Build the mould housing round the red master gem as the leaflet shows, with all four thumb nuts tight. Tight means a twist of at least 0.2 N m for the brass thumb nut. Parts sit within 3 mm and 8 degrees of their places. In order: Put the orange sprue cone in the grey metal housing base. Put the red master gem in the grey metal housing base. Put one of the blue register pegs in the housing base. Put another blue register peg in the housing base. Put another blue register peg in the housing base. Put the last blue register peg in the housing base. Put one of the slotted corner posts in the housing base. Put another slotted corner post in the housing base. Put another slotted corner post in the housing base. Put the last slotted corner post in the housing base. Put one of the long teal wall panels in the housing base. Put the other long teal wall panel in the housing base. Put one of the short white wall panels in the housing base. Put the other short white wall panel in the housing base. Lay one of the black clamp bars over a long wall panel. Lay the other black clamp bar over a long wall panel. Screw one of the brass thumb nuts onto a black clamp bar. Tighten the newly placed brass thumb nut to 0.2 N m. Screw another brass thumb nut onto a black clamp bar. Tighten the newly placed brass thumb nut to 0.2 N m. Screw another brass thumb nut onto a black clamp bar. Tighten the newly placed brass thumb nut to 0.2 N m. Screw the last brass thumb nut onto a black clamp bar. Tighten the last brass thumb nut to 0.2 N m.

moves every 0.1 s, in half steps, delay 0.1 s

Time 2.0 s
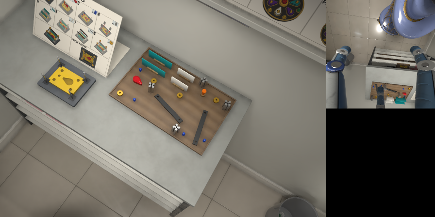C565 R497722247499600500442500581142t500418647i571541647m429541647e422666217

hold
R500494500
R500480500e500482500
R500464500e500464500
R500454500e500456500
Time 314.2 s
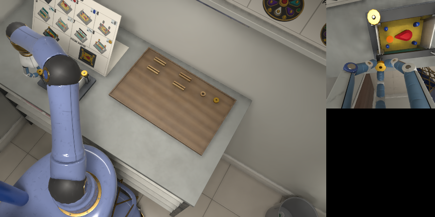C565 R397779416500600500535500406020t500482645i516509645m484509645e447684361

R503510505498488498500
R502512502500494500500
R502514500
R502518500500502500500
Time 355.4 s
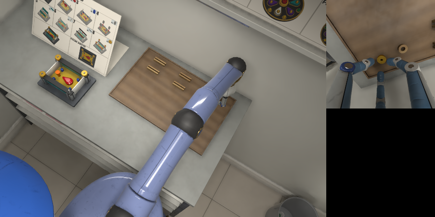C565 R585793400500600500494500600033t500475647i521512647m479512647e536713337

R498516500
R494530499500498500500
R496534501
R498530500
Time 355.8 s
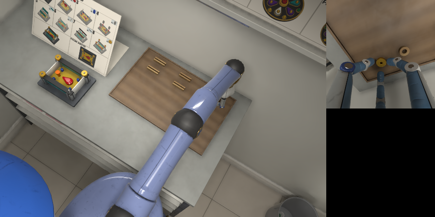C565 R584797400500600500493500600033t500475647i521512647m479512647e536713338

R500518500
R500504500
hold
hold
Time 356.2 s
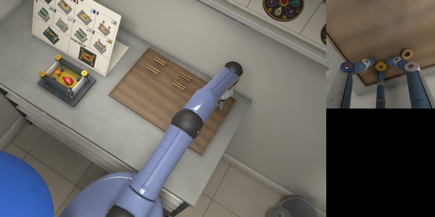C565 R584800400500600500493500600033t500475647i521512647m479512647e536716338

Rt500505500i496497500m505497500
hold
Rt500505500i496497500
Rt500506498i492496497m508495496
Rt500516492i479488488m522487487
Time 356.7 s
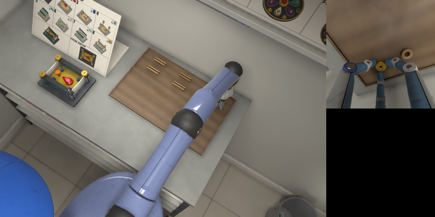C565 R584800400500600500493500600025t500480647i518510647m482510647e536715338

R500496500t500511495i485492492m515491492
R500480500t500512495i485492492m516492492
R498464500t500513494i483491491m517491491
R490454499500492500500
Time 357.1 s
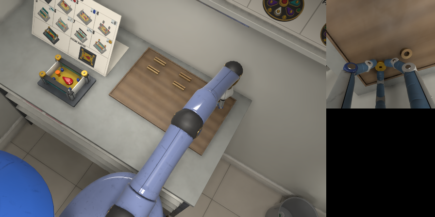C565 R584799400500600500493500600021t500481646i516509646m484509646e536714338

R478454499498484502500
R462464498498478502500i484491491
R446476498500474500500
R424484497500464500500
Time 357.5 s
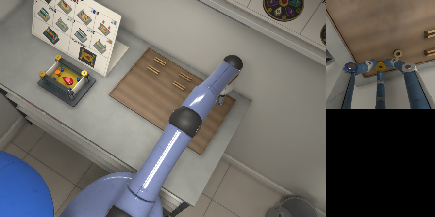C565 R579790400500600500483500599020t500482646i516509646m484509646e533707337

R406488496500452500500
R398488495500442500500t500512494m515491491
R394488494498436500500
R391488496498432500500e453456489
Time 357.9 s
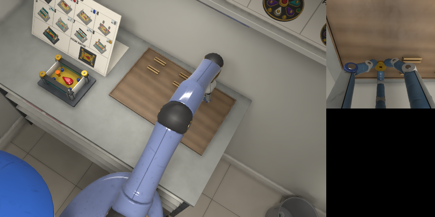C565 R560787400500600501450499587020t500482646i516509646m485509646e523693334

R391488496500428500500e457462488
R391488496500422502500t500513494i483491490m517490491e464466485
R392488494498420500500e468472487
R393488496498420500500
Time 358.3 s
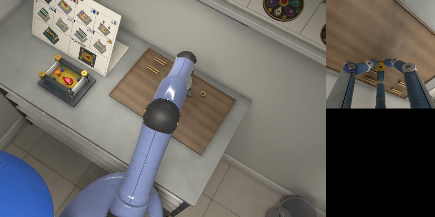C565 R536785399500600501411500546020t500482646i516509646m484509646e514683331

R393488496498418500500
R393488496500416502500
R393488496500416502500
R396488495500416500500
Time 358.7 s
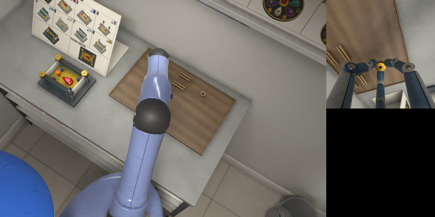C565 R512782399500600500401500484020t500482646i516509646m484509646e508679328

R396488495500416500500
R394490494500416500500t500512494i484490491m517491491
R394490494500420500500
R391488496500420502500
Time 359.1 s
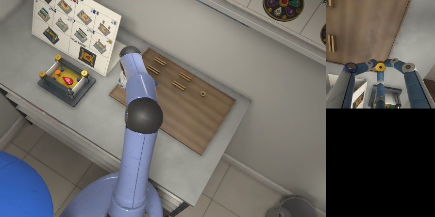C565 R492780398500600500425501433020t500482646i516509646m484509646e502678328

R393488496500422502500
R394490494500426500500
R392490494500430500500
R391488496500434502500e455518516
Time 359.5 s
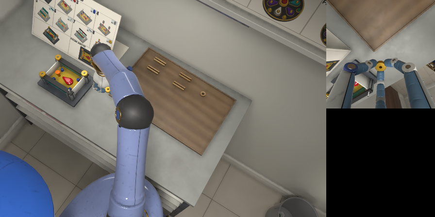C565 R465778398500600500484500401020t500482646i516508646m484509646e496680332

R393488496500438502500e453520515
R398490495502446500500
R406492494502454500500
R426496495500466500500
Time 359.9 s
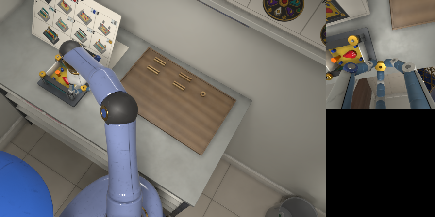C565 R441775397500600500532500405020t500482646i516508646m484509646e486685336

R444504498500478502500
R468516499502486502500
R484524500502492500500
R492516499
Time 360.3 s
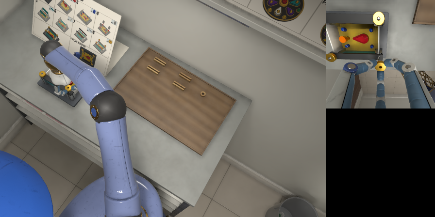C565 R429776397500600499549499413020t500482646i516508646m484509646e479690339

hold
hold
hold
R503504507500502500500
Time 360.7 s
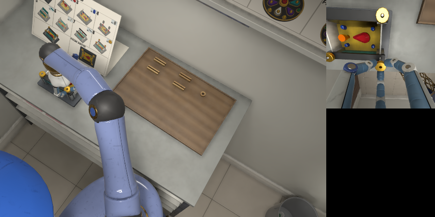C565 R427779397500600500551500414020t500482646i516508646m484509646e478691339

R504508511500504500500
R503510508
R501510504t500513494i484491491m516490491
R500514500
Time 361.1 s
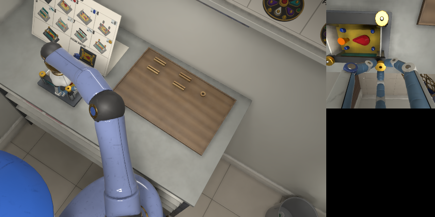C565 R428780399500600500549500413020t500482646i516508646m484509646e478692340

R500518500500504500500
R500514500500524500500
R500504500500548500500
R500498500500576500500
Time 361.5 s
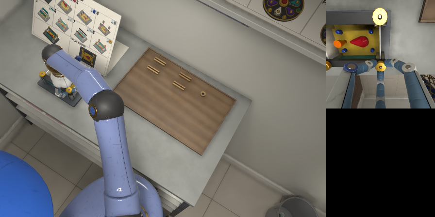C565 R428783399500600500542500409020t500482646i516509646m484509646e477693341

R500498500500598500500
R502500500500606500500
R500500500500606500500
R502498502500606500500
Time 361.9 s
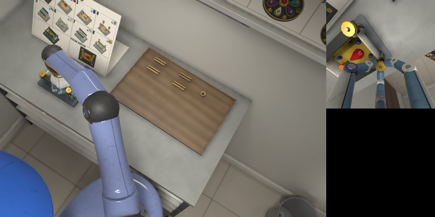C565 R428783398500600500486500401020t500482646i516508646m484509646e474691338

R502498502500608500500
R500500500500608500500
R500500500500606500500
R502498500500606500500
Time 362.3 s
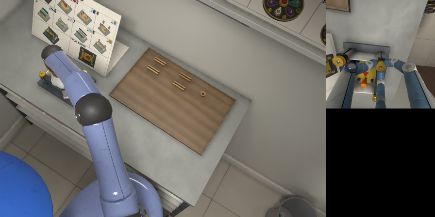C565 R428783399500600500418500443020t500482646i517508646m485509646e469690336

R502498500500608500500
R500500500500608500500
R500500500500606500500
R500498500500606502500
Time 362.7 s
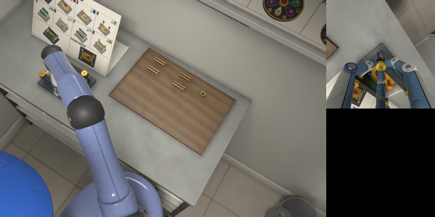C565 R428783399501600500405501532020t500482646i517508646m485509646e464689333

R502498500500608502500t500512494i483492491m515489491
R500500500500606500500
R500500500500606500500
R500498500500608500500e472502486
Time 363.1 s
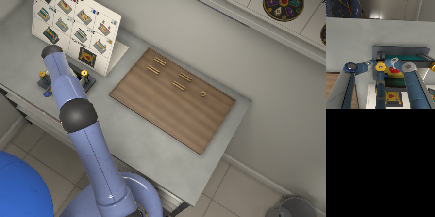C565 R428783399500600500458500591020t500482646i517508646m485509646e460689331

R502498500500608500500
R500500500500608500500
R502500500502606500500
R500498500502606500500t500514493m516489490
